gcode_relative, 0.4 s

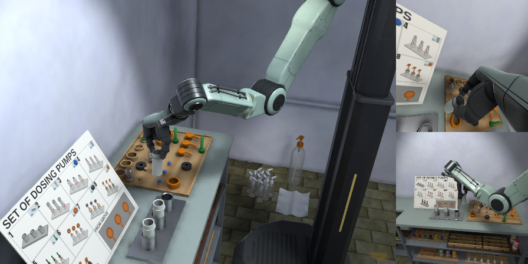R 552 392 184, 1 0 -100, 81 -58 1, 15, tips 19 31 148, 21 75 150, 8 54 76, -14 51 68. Camera 267 1446 883, 13 -86 -50, -98 -17 4

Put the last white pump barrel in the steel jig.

G91 G1 X-36.3 Y48.0 Z-15.6 A-0.5 B0.1 C1.8 S0.1
